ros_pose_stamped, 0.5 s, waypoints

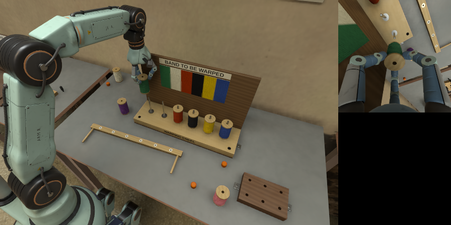R 484 -75 236, -1 0 -100, -50 87 0, 39, tips 0 -28 146, 24 14 146, -24 14 146. Base. Camera -62 -487 753, 59 31 -75, 43 -90 -4
pose: {position: {x: 0.4840, y: -0.0749, z: 0.2361}, orientation: {x: 0.257, y: -0.966, z: 0.001, w: 0.004}}
gripper: {position: 0.0395}
thumb: {thumb_x: 0.0000, thumb_y: -0.0277, thumb_z: 0.1457}
index: {index_x: 0.0239, index_y: 0.0137, index_z: 0.1460}
middle: {middle_x: -0.0242, middle_y: 0.0138, middle_z: 0.1462}
base: {forward: 0.0000, left: 0.0000, turn_left: 0.000}

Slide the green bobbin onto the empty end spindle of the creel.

pose: {position: {x: 0.4689, y: -0.0994, z: 0.2310}, orientation: {x: 0.257, y: -0.966, z: 0.004, w: -0.001}}
gripper: {position: 0.0245}
thumb: {thumb_x: 0.0000, thumb_y: -0.0185, thumb_z: 0.1423}
index: {index_x: 0.0113, index_y: 0.0065, index_z: 0.1412}
middle: {middle_x: -0.0106, middle_y: 0.0065, middle_z: 0.1404}
base: {forward: 0.0000, left: -0.0003, turn_left: 0.000}
